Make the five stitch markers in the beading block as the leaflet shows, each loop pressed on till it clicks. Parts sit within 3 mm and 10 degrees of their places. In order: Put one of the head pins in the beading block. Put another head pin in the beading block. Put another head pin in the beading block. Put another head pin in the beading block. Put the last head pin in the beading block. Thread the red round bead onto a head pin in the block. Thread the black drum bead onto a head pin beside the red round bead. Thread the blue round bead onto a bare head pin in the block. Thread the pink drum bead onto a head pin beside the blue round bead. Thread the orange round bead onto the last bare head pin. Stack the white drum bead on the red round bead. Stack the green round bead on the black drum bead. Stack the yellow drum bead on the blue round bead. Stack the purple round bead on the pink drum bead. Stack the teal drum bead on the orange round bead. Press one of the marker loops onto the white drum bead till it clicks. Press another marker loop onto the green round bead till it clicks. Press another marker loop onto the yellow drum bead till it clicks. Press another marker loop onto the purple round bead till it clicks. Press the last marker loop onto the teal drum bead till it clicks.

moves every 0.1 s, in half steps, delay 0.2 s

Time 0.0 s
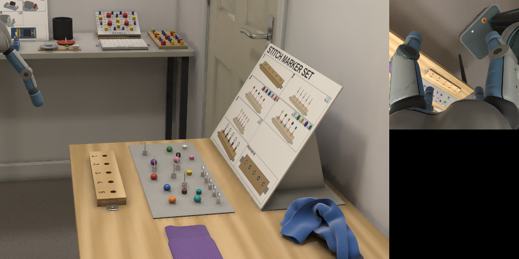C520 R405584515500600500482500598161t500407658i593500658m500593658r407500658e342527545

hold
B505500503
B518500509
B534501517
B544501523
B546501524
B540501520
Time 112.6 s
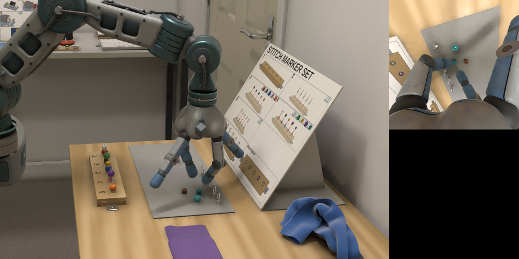C520 R507630543500600500430500572021t500480657i624500638m500520657r376500639e438544549

R500514500
R499528498
R499534498
R497528499
R498522501
R500516500
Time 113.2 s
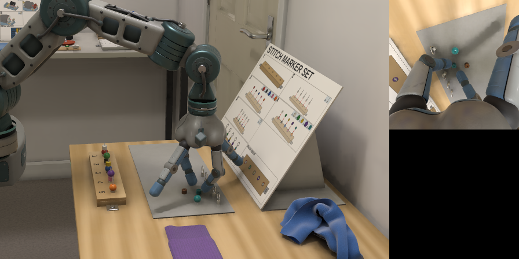C520 R507636543500600500430500572021t500480657i624500638m500520657r376500639e439545548

hold
hold
Rt500504500m500496500
hold
Rt500504500m500496500
Rt500504500m500496500
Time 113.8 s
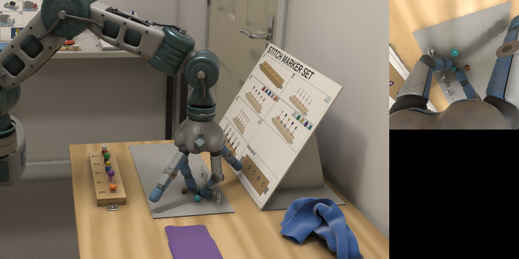C520 R507637543500600500430500572016t500483657i624500638m500517657r376500639e439546548

Rt500504500m500496500
Rt500504500m500496500
Rt500500499m500499500
Rt500500499i499500501m500498499r501500501
Ri498500502
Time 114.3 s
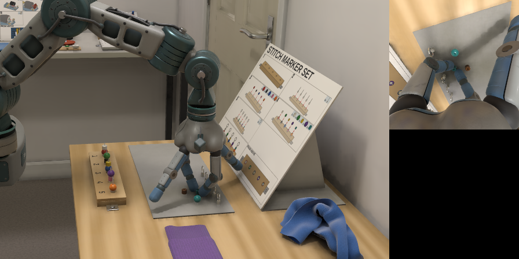C520 R507637543500600500430500572009t500486658i624500638m500514658r376500639e439546548

Rt500502500r502500502
Ri498500502
R500496500
R498488501r501500501
R493478499500508500500i499500501
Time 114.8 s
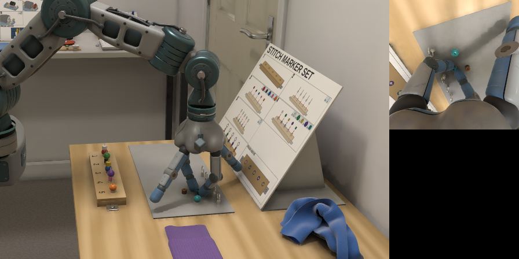C520 R507637543500600500430500572009t500486657i622500640m500514657r378500640e439546548

R485474495500516500500
R471474493500524500500
R460474493500532500500
R453476492500536500500e455480491
R453480492501536502500
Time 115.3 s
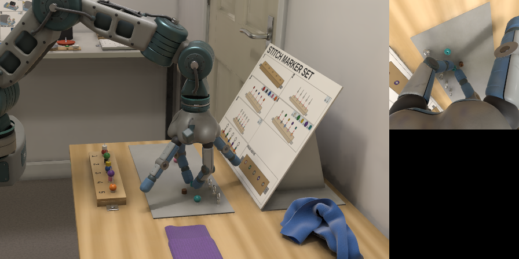C520 R501631542501600500444500583009t500486658i621500641m500514657r379500641e433541548

R450484490501536502500
R451486492501534502500
R450486490501534502500
R452486490500534500500
R452488490500536500500
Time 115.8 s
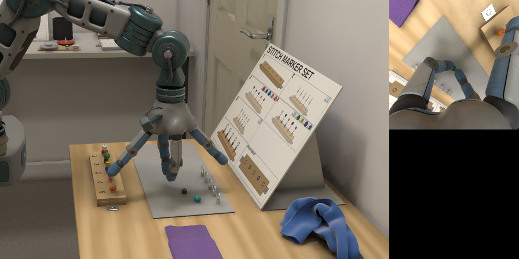C520 R488627539500600500474500596009t500486658i621500641m500514657r379500641e421535546

R450490490501536502500
R450490490501534502500
R450492490501534502500
R449492491501536502500
R450494490501536502500
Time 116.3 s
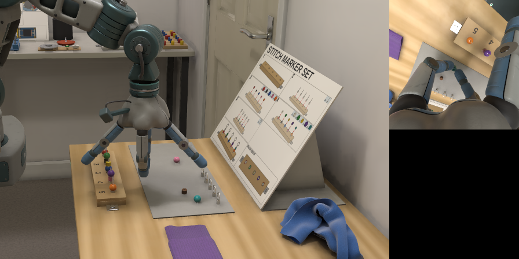C520 R475624537500600500506500600009t500486658i621500641m500514657r379500641e408531545

R453496492500534500500
R458498492500534500500
R466502492501532502500
R476504495501526502500
R488504498501514502500
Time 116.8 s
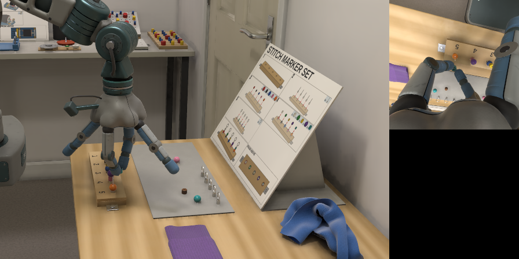C520 R463623534500600500538500593009t500486658i621500641m500514657r379500641e398528545

R496500500
R500500500500500500500
hold
hold
R499502498
R499504498
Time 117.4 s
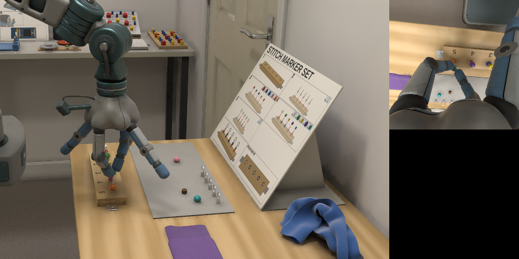C520 R461624534500600500543500590009t500486658i621500641m500514657r379500641e397528545

R499508498
R500512500
R500516500
R500518500
R500518500
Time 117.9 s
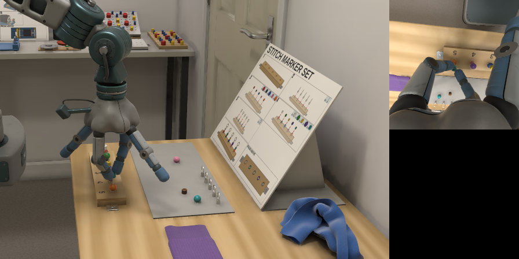C520 R461626534500600500543500590009t500486658i621500641m500514657r379500641e398528545

R500514500
hold
hold
hold
Rt500501500m500499500
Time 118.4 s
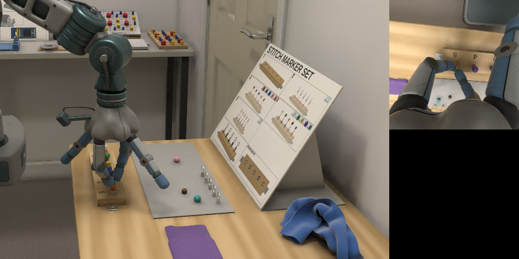C520 R461629534500600500543500590009t500486658i621500641m500514657r379500641e399529544

R500496500t500499500m500500499
R500486500t500498500m500502500
R501476502t500495500m500504500
R515470511t500494500i501500499m500506500r499500499
R533470523500502500500i502500498r498500498
R555480538500508500500m500503500
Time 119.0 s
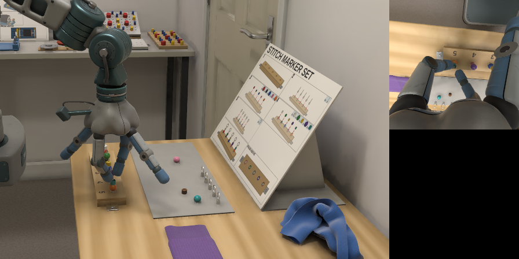C520 R462625534500600500544500590017t500482658i621500641m500518657r379500641e398528545

R570490549500516500500i502500498r498500498
R579498554500526500500e569516514
R579502554500534500500
R576506553500538500500i501500499r499500499
R579508554500540500500
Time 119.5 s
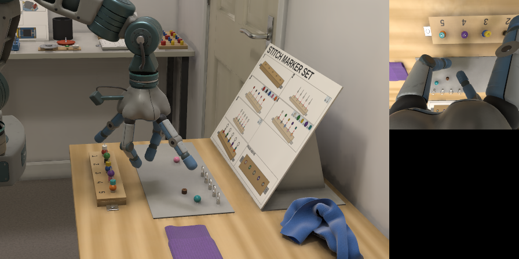C520 R480622547500600500559500581022t500479658i623500639m500520657r377500639e413531549

R577510554500538500500
R576512551501538497500
R572514548501538497500
R566514544499538498500
R552514537499534498500
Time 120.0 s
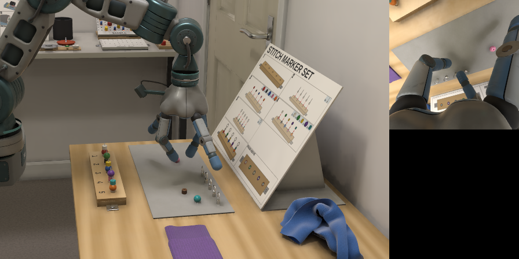C520 R501625560499600500584500554022t500479658i624500638m500520657r376500638e432537557

R534512525499528498500
R517508510501516497500
R506502504
hold
R498500501500500500500
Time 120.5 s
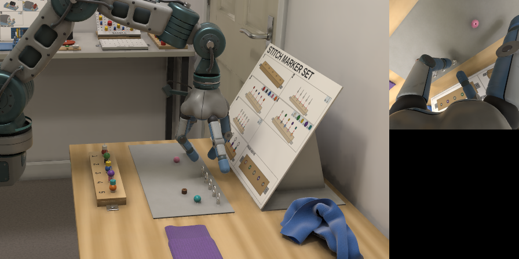C520 R509627566500600500593500536022t500479658i624500638m500520657r376500638e440540561

R500504500
R500516500
R500528500
R500532500
R500530500
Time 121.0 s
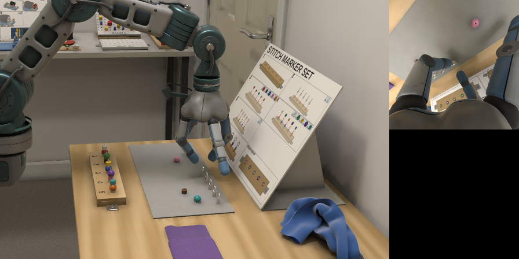C520 R509630566500600500593500536022t500479658i624500638m500520657r376500638e441541561

R500524500
R500516500
R500508500
hold
hold
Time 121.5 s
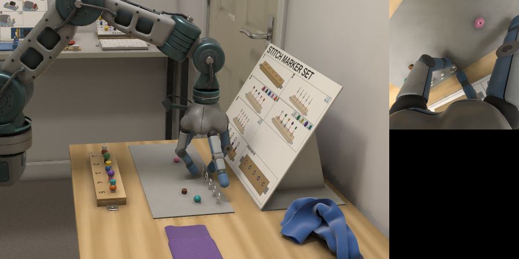C520 R509636566500600500593500536022t500479658i624500638m500520657r376500638e443542561

Rt500511499i505500495m500493500r495500495
Rt500513499
Ri504500496m500493500r496500496
Rm500492499
Rm500493499
hold
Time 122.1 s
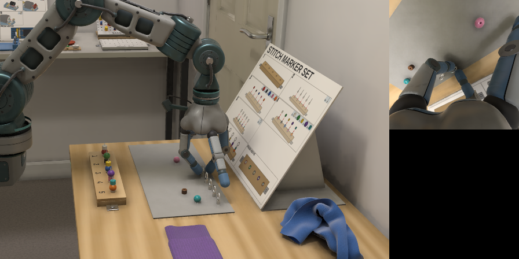C520 R509636566500600500593500536003t500492657i628500634m500514657r372500634e443542561

hold
hold
hold
R496488500
R488478503500502500500
R471472508500504500500
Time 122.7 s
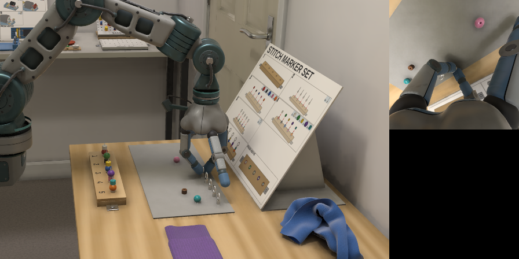C520 R509635566500600500593500536000t500492657i628500634m500509657r372500634e442542561

R450472515500504500500
R428472519500504500500e434470493
R414472523500504500500
R408474524501504502500
R407476526501504502500
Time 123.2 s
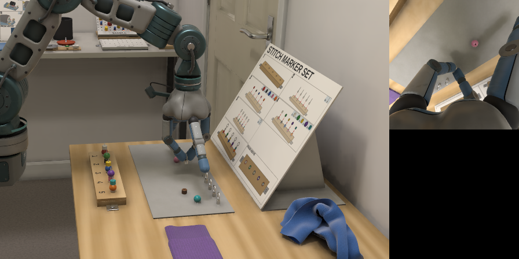C520 R494628570501600500595499532000t500492657i628500634m500508657r372500634e428534560

R407478526501504502500
R407478526501504502500
R407482526501504502500
R407486526501506502500
R411490525
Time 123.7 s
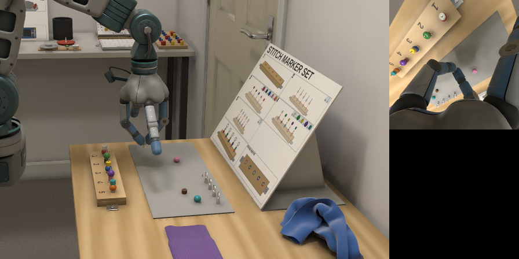C520 R469622577501600500596499529000t500492657i628500634m500508657r372500634e405527557

R419496523502504504500
R436504518502504504500
R455510512
R479508507
hold
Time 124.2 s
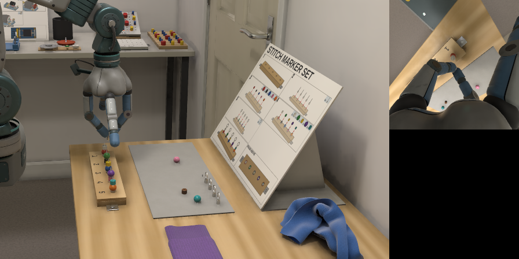C520 R451622582501600500597499525000t500492657i628500634m500508657r372500634e391527552

hold
hold
hold
hold
R500502500
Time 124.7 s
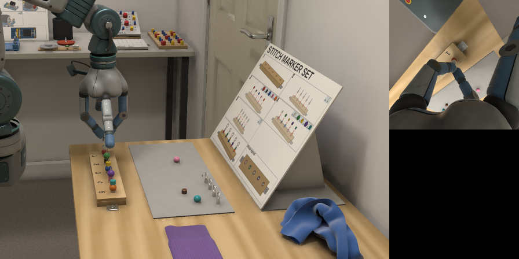C520 R450622582500600500597500525000t500492657i628500634m500508657r372500634e391527552

R500506500
R500510500
R500510500
R500508500
R500508500
R498506501
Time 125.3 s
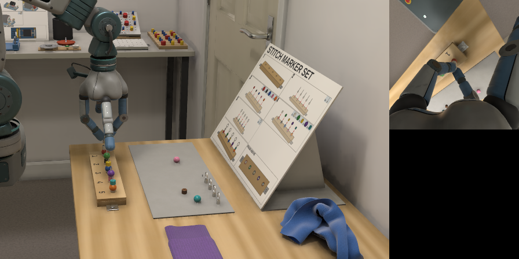C520 R450624582500600500597500525000t500492657i628500634m500508657r372500634e392526552

R498504501
R500502500
Rm500499499
R500500500500502500500
R500500500m500499499
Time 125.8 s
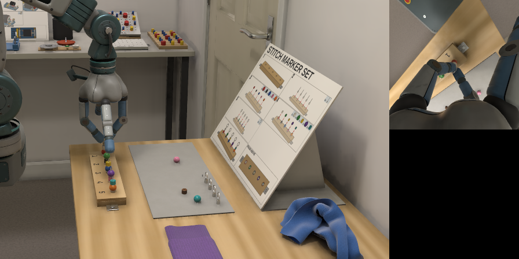C520 R450625582500600500597500525000t500492657i628500634m500508656r372500634e393526553

Rm500499499
Rt500504497m500495496
Rt500506495m500493495
Rt500508494m500491494
Rt500508494m500490493
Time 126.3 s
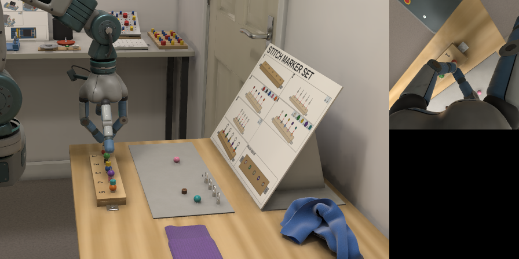C520 R450625582500600500597500524000t500493656i628500634m500506655r372500634e393526553

Rt500509495m500488492
Rt500508497m500487492
hold
Rt500508498m500488493
hold
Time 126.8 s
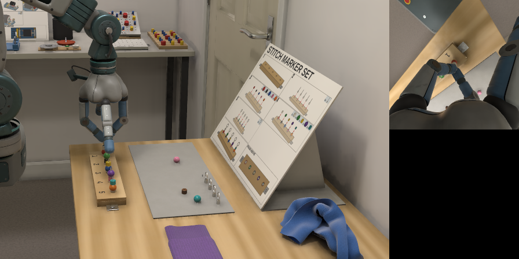C520 R450625582500600500597500524000t500496654i628500634m500505654r372500634e393526553

hold
hold
hold
hold
R500504500
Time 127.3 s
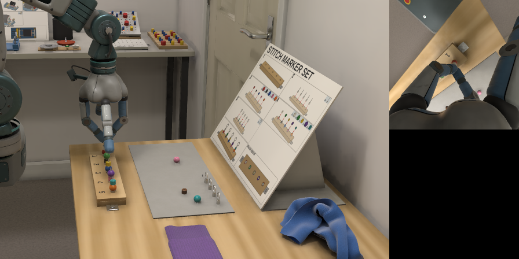C520 R450625582500600500597500524000t500497656i628500634m500506655r372500634e393526553

R500508500
R500514500
R500518500
R500518500t500497499m500496498
Rt500495499m500494497
